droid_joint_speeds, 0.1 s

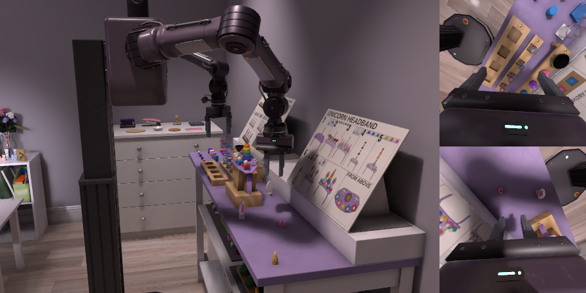R joints 102 48 -126 104 -62 1 83, 452 -244 159, 0 0 -100, -88 48 0, 33. L joints 106 69 -125 119 -69 -4 78, 383 304 183, 0 0 -100, 87 50 0, 110. Torso joints 844. Base. Camera 57 -1337 514, 19 95 -23, 98 -20 -1

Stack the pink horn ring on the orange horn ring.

[-0.70, 0.26, 0.36, -0.51, 0.09, -0.24, -0.67, 0.70, -0.01, -0.01, 0.00, 0.00, 0.01, -0.01, 0.00, 0.00, 0.005, 0.000, 0.000, 0.00]
